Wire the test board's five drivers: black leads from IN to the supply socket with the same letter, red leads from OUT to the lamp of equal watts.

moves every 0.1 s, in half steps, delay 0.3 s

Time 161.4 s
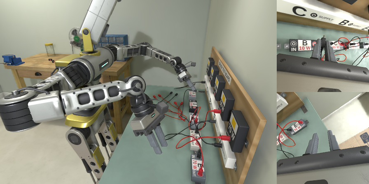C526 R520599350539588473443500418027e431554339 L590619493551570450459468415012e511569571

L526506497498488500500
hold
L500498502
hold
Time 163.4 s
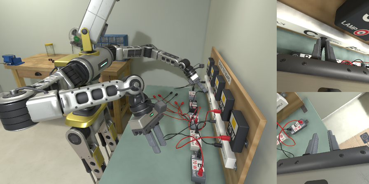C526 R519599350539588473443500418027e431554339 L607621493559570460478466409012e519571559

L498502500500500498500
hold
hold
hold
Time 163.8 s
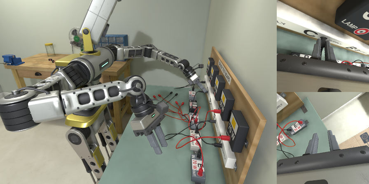C526 R520599350539588473443500418027e431554339 L607621493561568460478466409012e519571561

L504500498500500500504
L506500497500500502512
L508500499
L500496502
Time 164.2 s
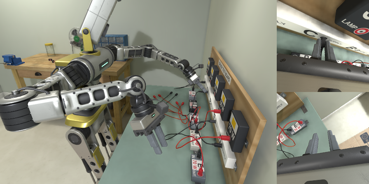C526 R520599350539588473443500418027e431554339 L607622493561568460478466409012e519571560

L475478513
L452460523500496502500
L448458523501484510500
L453464515502472518503
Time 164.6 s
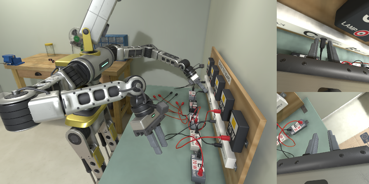C526 R520599350539588473443500418027e431554339 L605620494560569460478466409024e518570562

L457470508502468520500
L454472505500466518500
L454476503500466516500
L454484499502464516500e505480493
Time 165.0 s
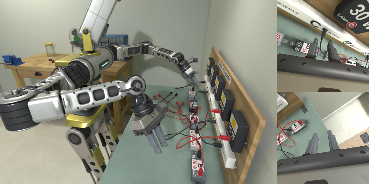C526 R520599350539588473443500418027e431554339 L596612497559574469494465406027e514566567

L453492497501464514500e507482491
L454500499501464510500e509486487
L460512504503462508500e509498489
L467522507503462506500e514504480
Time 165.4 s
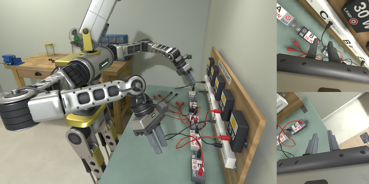C526 R520599350539588473443500418027e431554339 L585608498556581485523467409027e515562567

L473528509505462506500
L479532512507462505500
L485532512506464503500
L489534513508464503500
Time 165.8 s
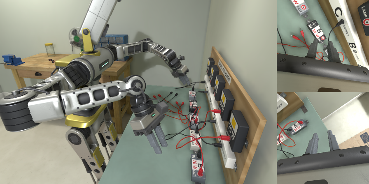C526 R520599350539588473443500418027e431554339 L577611499554584502550470419027e517561564

L489534513508462503500
L491530511508464503500
L493530511511464505500
L493528509513464505500
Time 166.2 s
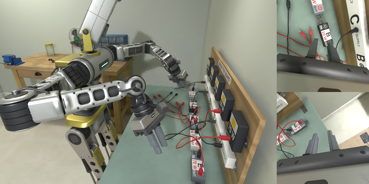C526 R520599350539588473443500418027e431554339 L574618502548585521572476434027e521563558

L493530509513464505500
L493528509511464505500
L493528509511464505500
L493528507513466507500
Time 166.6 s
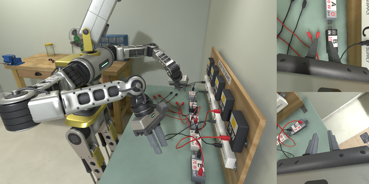C526 R520599350539588473443500418027e431554339 L572624504537584540588483455027e525567549

L495528507513466509500
L497528506511464507500
L495528507511464509500
L494528505511468509500
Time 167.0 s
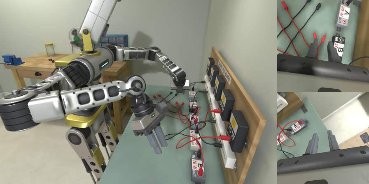C526 R520599350539588473443500418027e431554339 L571631506520581556597490479027e528571540

L496530504509472509500
L498528504507476507500
L498518502504486504500
L500506500
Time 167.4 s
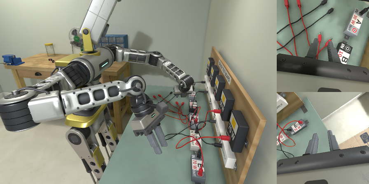C526 R520599350539588473443500418027e431554339 L570637507499576565600497505027e529576529

hold
hold
L496526522500500500500
L492552541500498500500
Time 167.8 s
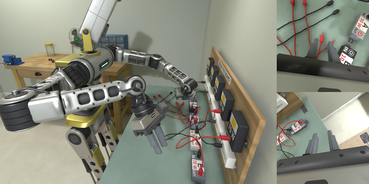C526 R520599350539588473443500418027e431554339 L569640507491574567599500514027e529579523

L492556537
L496544521
L499528506
L500516502
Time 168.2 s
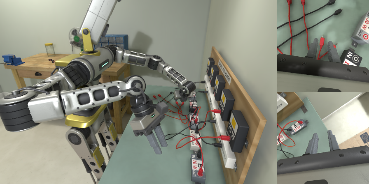C526 R520599350539588473443500418027e431554339 L568647513490574566599500514027e528582526

L500508500
hold
hold
L502500500500500500473
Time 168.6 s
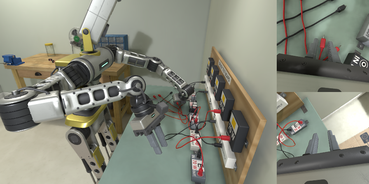C526 R520599350539588473443500418027e431554339 L568653515490574566599500514027e527585526

hold
L500500500
hold
hold
hold
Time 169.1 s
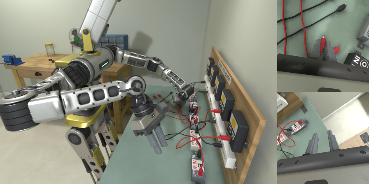C526 R520599350539588473443500418027e431554339 L568653515490574566599500514012e527585526

L500474500490498499500
L502452498479496496500
L504444496471494495500e500460558
L502450496467492495500e496462559
L503452494465492494500
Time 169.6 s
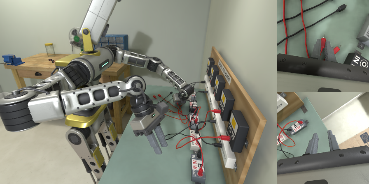C526 R520599350539588473443500418027e431554339 L568650514491577563599500515012e527582532

L507452491465492494500
L509452487465494494500
L511454485465494492500
L512456483465492492500
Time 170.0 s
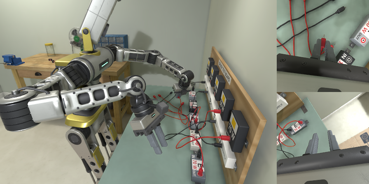C526 R520599350539588473443500418027e431554339 L569639513492591541598500521012e526575545

L516458480465492492500
L519462474465492490500
L523466471465492490500
L525474467465492490500
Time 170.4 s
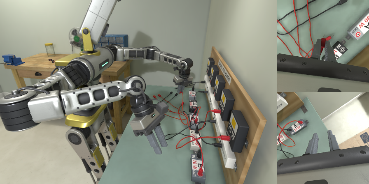C526 R520599350539588473443500418027e431554339 L571630510495598518597500525012e523572552

L528482463465494488500
L530492463465494488500
L530504461467492487500
L528516463467492487500
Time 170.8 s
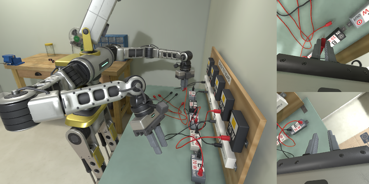C526 R520599350539588473443500418027e431554339 L576622504503600491595500531012e521572557

L527526467466492485500
L525532473466492485500
L524536475466494485500
L522540480466494485500
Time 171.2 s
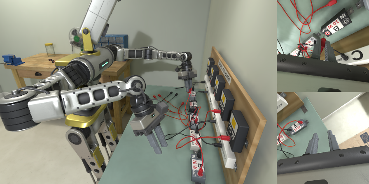C526 R520599350539588473443500418027e431554339 L583623494514592464593500537012e518578559

L521542486466492485500
L519540490472494487500
L516536494479496490500
L508522495489496495500
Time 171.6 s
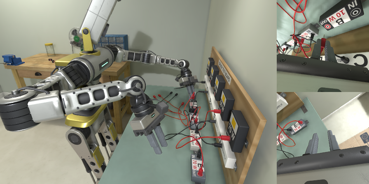C526 R520599350539588473443500418027e431554339 L587630490524580445591500541012e515584561

L502508500498498498500
hold
hold
hold
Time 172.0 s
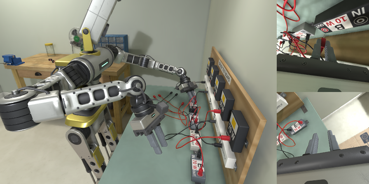C526 R520599350539588473443500418027e431554339 L591638488532568434590500544012e512591562

hold
L500506498502500502500
L498514498504500502500
L498516498504500502500
L500512498
L500510500
